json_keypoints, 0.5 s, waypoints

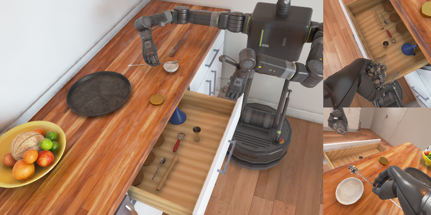R 395 -559 316, -9 22 -97, 90 43 1, 0, tips 15 40 124, 21 55 125, 4 53 125, -13 50 122, -28 51 110. L 442 -136 301, -61 -26 -75, -78 -1 63, 51, tips 14 -16 123, 21 -86 124, 4 -78 127, -13 -83 121, -30 -87 110. Camera 1492 74 1254, -60 -35 -71, -42 90 -9
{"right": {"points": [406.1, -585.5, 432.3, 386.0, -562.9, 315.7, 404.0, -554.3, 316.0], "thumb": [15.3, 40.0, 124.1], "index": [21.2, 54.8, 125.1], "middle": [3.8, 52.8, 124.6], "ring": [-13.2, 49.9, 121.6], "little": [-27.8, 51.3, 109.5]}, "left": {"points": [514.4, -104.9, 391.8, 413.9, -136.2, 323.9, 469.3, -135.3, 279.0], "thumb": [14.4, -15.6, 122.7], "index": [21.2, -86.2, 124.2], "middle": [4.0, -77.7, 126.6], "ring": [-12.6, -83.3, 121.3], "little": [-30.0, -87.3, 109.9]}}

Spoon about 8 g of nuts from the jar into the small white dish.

{"right": {"points": [382.3, -639.3, 425.7, 361.7, -617.2, 309.2, 379.6, -608.3, 309.4], "thumb": [16.0, 57.0, 117.1], "index": [20.0, 44.1, 121.0], "middle": [4.3, 49.5, 123.2], "ring": [-12.4, 48.0, 120.7]}, "left": {"points": [514.5, -104.6, 394.4, 420.3, -135.6, 321.3, 464.2, -135.0, 286.1], "thumb": [20.2, -65.2, 104.6], "index": [20.2, -61.2, 122.5], "middle": [4.7, -54.7, 119.5], "ring": [-11.8, -77.0, 120.9], "little": [-27.2, -87.4, 110.1]}}
